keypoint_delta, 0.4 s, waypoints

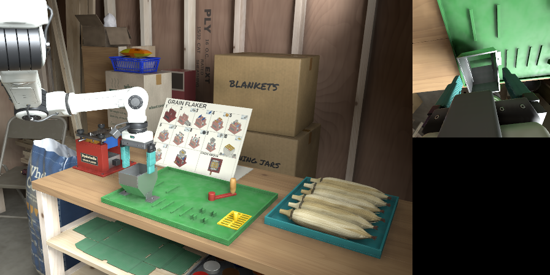R -219 429 1153, 0 100 0, 88 0 -48, 94. Base. Camera 544, 0 27 96, 100 -2 0

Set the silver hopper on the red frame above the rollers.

R500521500499500500499500500 B500500500
